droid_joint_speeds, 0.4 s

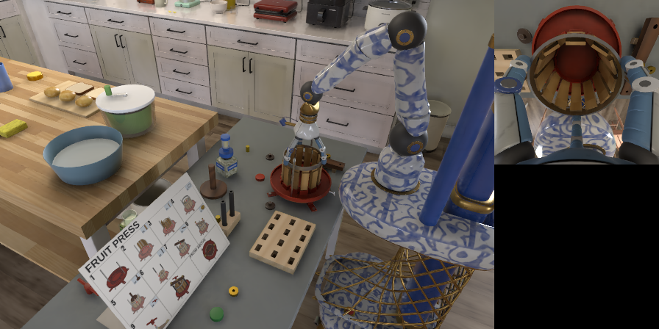R joints -30 9 -27 132 7 39 118, 383 33 945, 2 1 -100, -49 -87 -2, 140, tips 0 -80 147, 67 38 147, -67 39 147. Torso joints 534. Base. Camera 73 1051 1703, 38 -70 -61, -89 -47 -1

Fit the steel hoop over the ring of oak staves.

[0.02, 0.06, 0.02, 0.02, 0.06, -0.08, -0.05, 0.12, 0.000, 0.000, 0.000, 0.000, 0.000, 0.000, 0.000, 0.000, 0.000, 0.000, 0.000, 0.000, 0.000]
